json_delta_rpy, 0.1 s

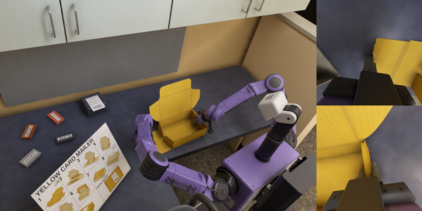R 500 -79 24, 52 -4 -85, -8 -100 0, 13. L 513 317 13, -1 7 -100, -12 -99 -7, 0. Base. Camera -154 815 1188, 53 -47 -71, -57 -81 11

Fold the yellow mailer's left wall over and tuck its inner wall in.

{"right": {"grip": 0.04}, "left": {"position": {"x": 0.4, "y": 0.6, "z": 2.0}, "rotation": {"roll": -0.1, "pitch": -0.9, "yaw": -0.1}}}
